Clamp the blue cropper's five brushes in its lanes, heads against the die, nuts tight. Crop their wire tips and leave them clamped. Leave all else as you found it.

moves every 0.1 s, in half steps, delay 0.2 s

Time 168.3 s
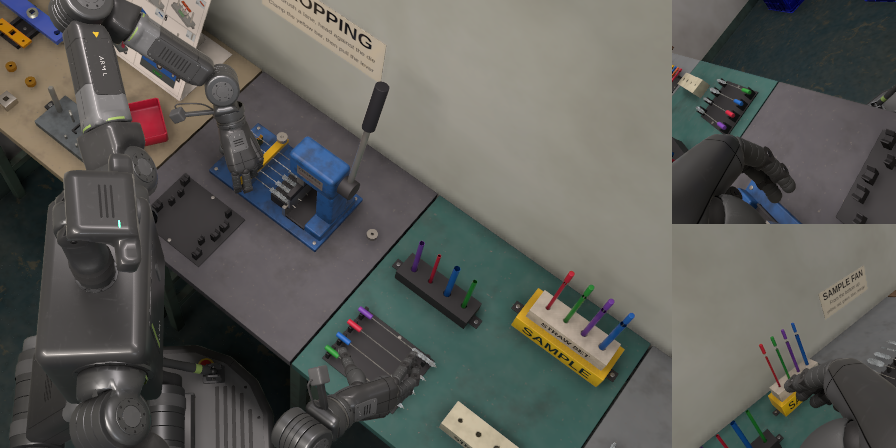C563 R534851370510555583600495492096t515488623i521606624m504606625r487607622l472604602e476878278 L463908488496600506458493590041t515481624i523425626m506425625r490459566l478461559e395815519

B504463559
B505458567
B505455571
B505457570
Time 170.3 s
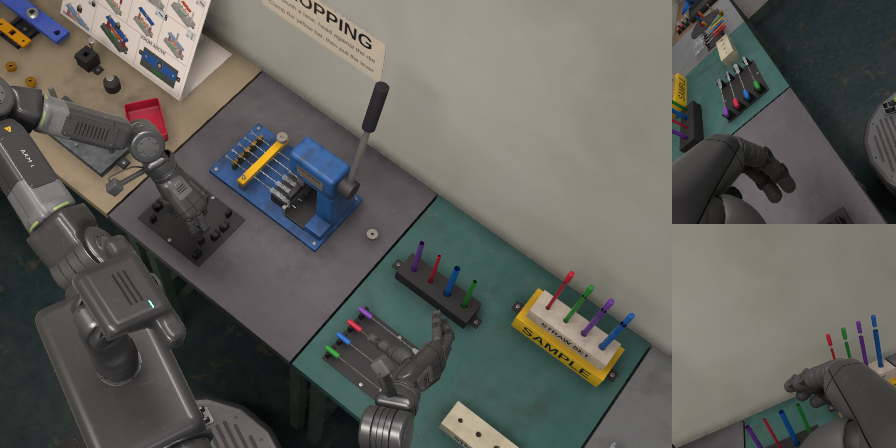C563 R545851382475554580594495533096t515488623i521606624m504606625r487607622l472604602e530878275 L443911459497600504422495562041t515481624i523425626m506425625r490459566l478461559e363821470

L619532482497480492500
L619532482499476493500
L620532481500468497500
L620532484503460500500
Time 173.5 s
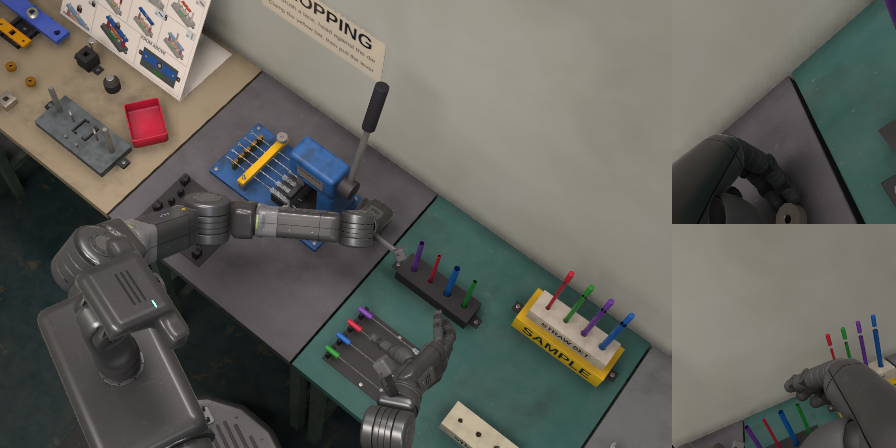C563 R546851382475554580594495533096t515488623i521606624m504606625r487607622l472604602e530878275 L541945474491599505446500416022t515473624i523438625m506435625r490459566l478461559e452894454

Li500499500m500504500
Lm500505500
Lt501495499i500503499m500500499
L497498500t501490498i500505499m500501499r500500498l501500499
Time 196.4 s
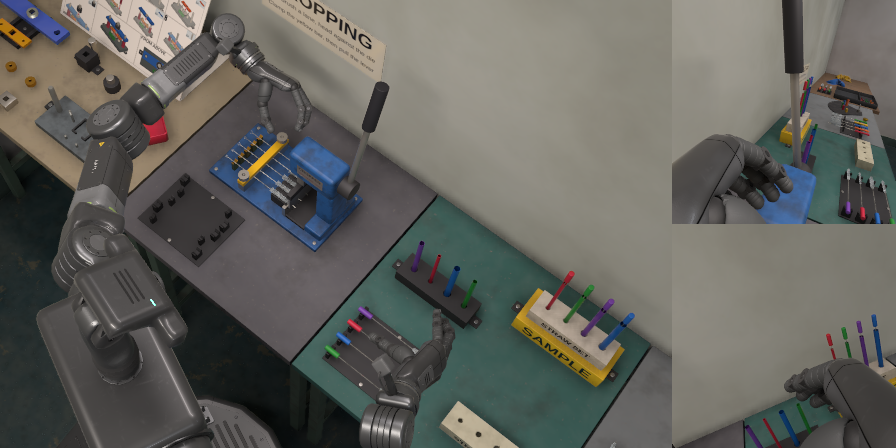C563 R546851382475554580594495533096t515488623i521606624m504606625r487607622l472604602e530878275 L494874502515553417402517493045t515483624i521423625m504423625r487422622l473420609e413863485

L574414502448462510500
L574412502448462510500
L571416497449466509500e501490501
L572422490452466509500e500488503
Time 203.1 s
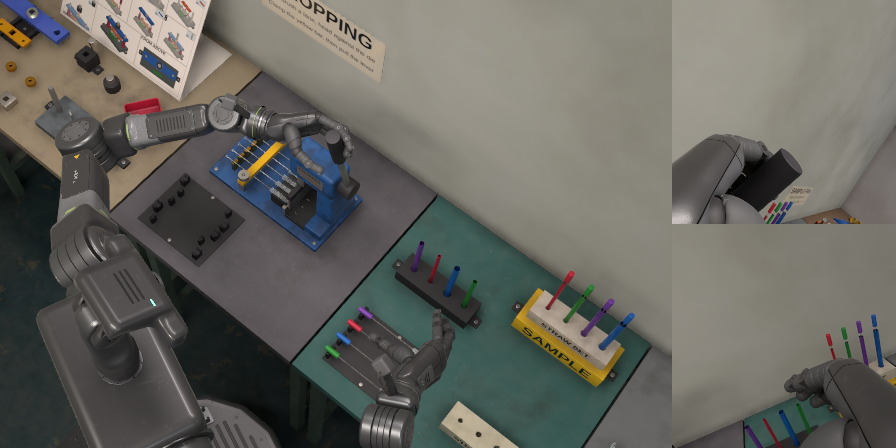C563 R546851382475554580594495533096t515488623i521606624m504606625r487607622l472604602e530878275 L516839463555508417418525448052t515482624i521408625m504421625r488418622l473409609e397870482

L563488579465496530500t500501500i500508501
L554496568469496526500i500509501l500503501
L541500555475498520500i500508501l500503501
L531502542480498514500l500500501
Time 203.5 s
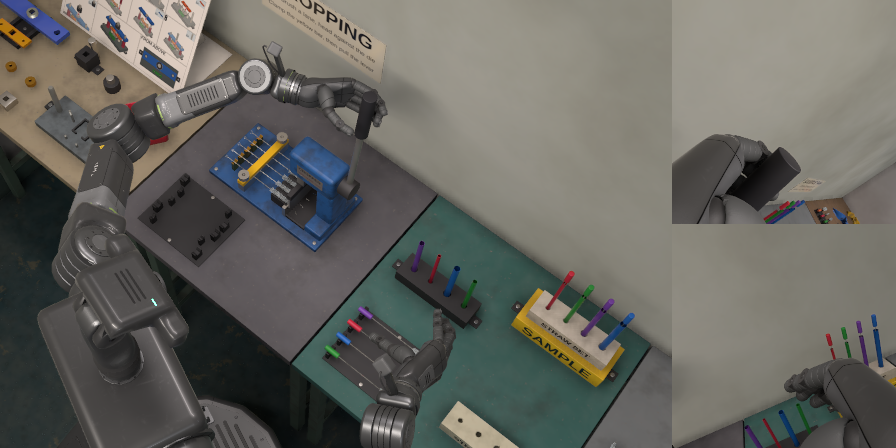C563 R546851382475554580594495533096t515488623i521606624m504606625r487607622l472604602e530878275 L530836480555498417417493445052t515484624i521412625m504422625r488421622l473411609e412865484

L520502537486498511500i500505500
L510502535490498510500
L492500540i500501500l499499499
L475500545l499500500
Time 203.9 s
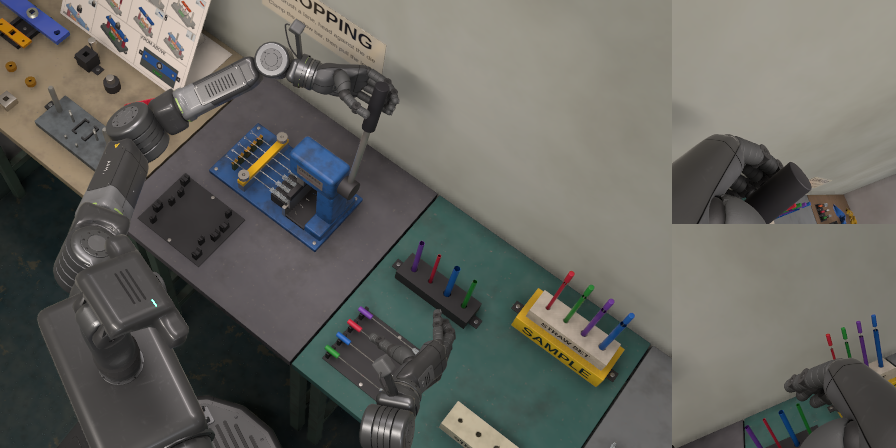C563 R546851382475554580594495533096t515488623i521606624m504606625r487607622l472604602e530878275 L534837488556494417418480446049t515484624i521418625m504422625r488421622l473412610e420864484

L462500553i500502500l500504500e483490503
L456502555i500503500l501506500
L462500550l500501499
L473500536l499499498
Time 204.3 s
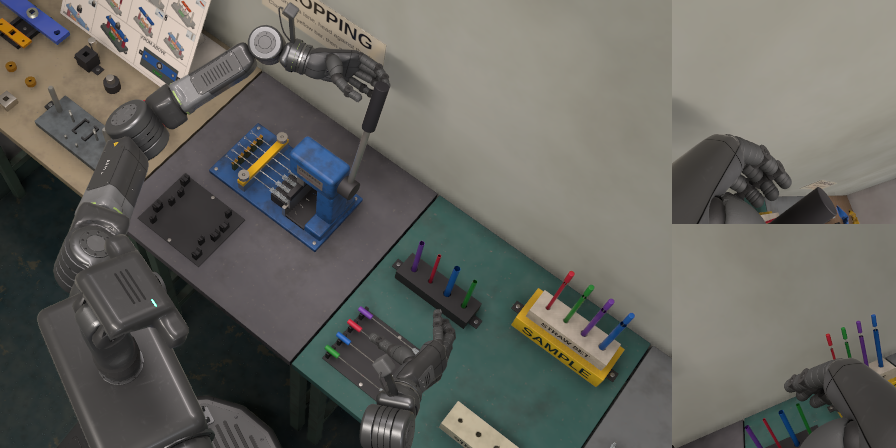C563 R546851382475554580594495533096t515488623i521606624m504606625r487607622l472604602e530878275 L528838499556494418419479446048t515484624i521420625m504422625r488421622l474419611e418862485

L485498518l498497498
hold
Ll499499499
hold
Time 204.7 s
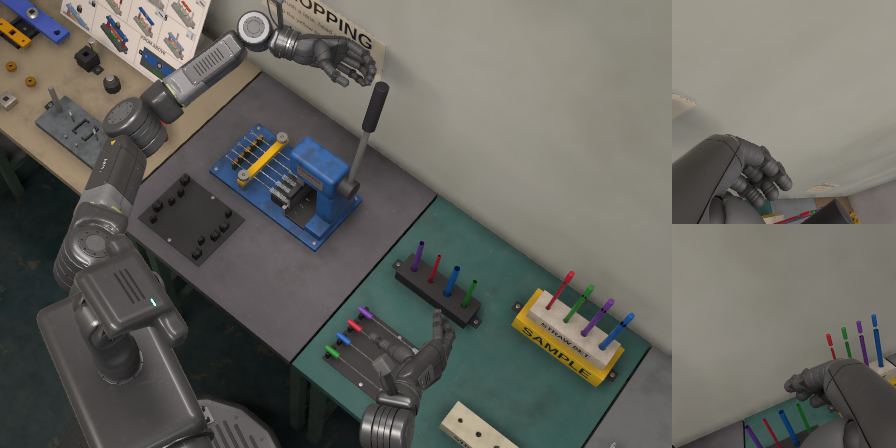C563 R546851382475554580594495533096t515488623i521606624m504606625r487607622l472604602e530878275 L524839504556494418418479446048t515484624i521421625m504422625r488421622l472419610e418861485

hold
hold
hold
L499496496
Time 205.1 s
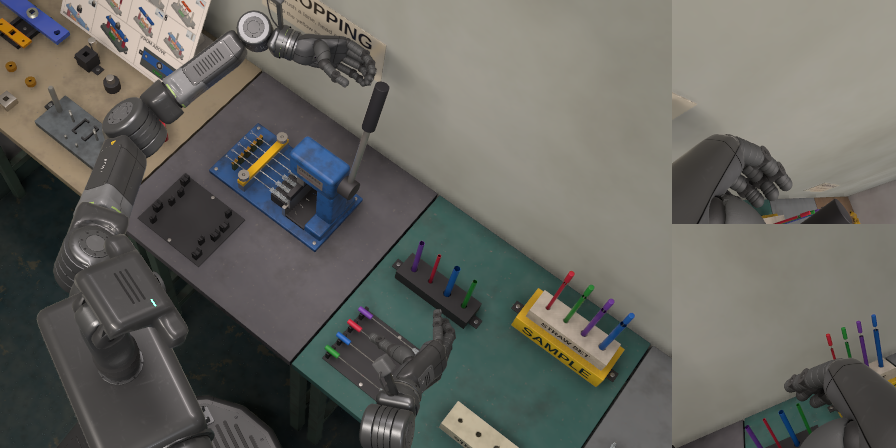C563 R546851382475554580594495533096t515488623i521606624m504606625r487607622l472604602e530878275 L524839504556494418419479446048t515484624i521421625m504422625r488421622l472419609e418861485

hold
hold
L497498497
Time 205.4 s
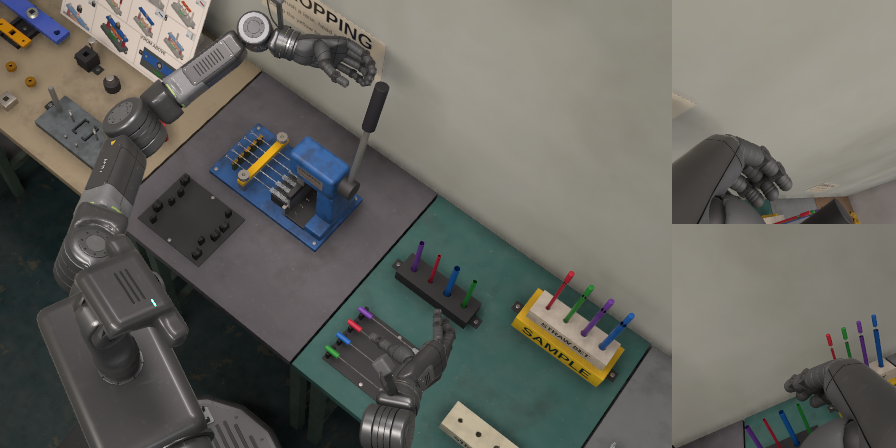C563 R546851382475554580594495533096t515488623i521606624m504606625r487607622l472604602e530878275 L525838504556494417418479446048t515484624i521421625m504422625r488421622l472419609e418861485

hold
hold
hold
hold
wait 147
done
